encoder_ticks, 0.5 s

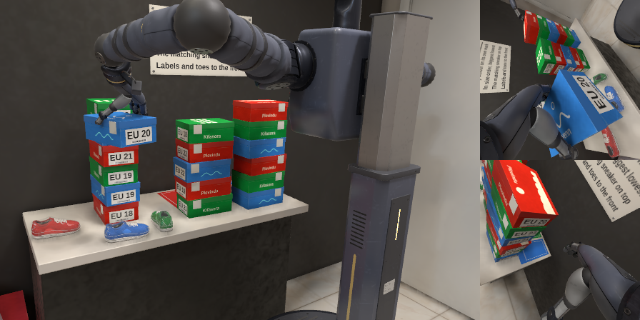R joints 73 82 -61 136 77 -68 22, 424 -267 365, 7 -11 -99, 85 53 0, 96, tips 15 -25 116, 21 118 116, 4 120 117, -12 119 113, -27 112 96. L joints 70 122 -77 115 132 -51 -106, 343 516 356, 51 25 -83, -30 95 10, 96, tips 14 17 120, 21 -109 121, 5 -107 125, -12 -106 122, -28 -104 103. Torso joints 656. Base. Camera -664 855 508, 78 -57 -23, -58 -81 4
2875,2980,1349,3593,2920,1280,2295,96,15,-25,116,21,118,116,4,120,117,-12,119,113,-27,112,96,2846,3439,1175,3358,3552,1471,837,96,14,17,120,21,-109,121,5,-107,125,-12,-106,122,-28,-104,103,656,0,0,2048

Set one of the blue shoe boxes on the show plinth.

2877,2980,1350,3592,2923,1277,2293,96,15,-25,116,21,119,116,4,120,117,-12,119,113,-28,114,94,2710,3381,1209,3283,3447,1669,1063,95,11,9,121,21,-105,123,5,-98,127,-11,-100,123,-28,-104,103,655,0,0,2048
